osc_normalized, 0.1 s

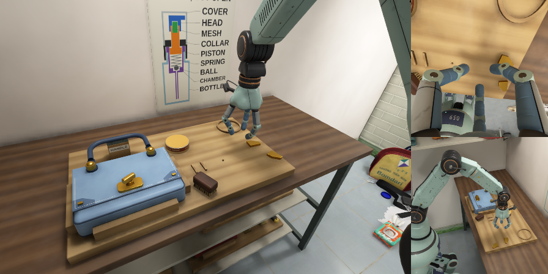R 465 -95 109, -1 1 -100, -34 -94 0, 42, tips 0 -29 146, 25 15 147, -25 15 147. Base. Camera 12 278 462, 73 -40 -56, -45 -89 4

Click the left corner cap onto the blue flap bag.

[0.023, -0.113, -0.027, -0.002, 0.000, -0.023, 0.40, 0.000, 0.000, 0.000, 0.000, 0.000, 0.000, 0.000, 0.000, 0.000, 0.000, 0.000, 0.000]
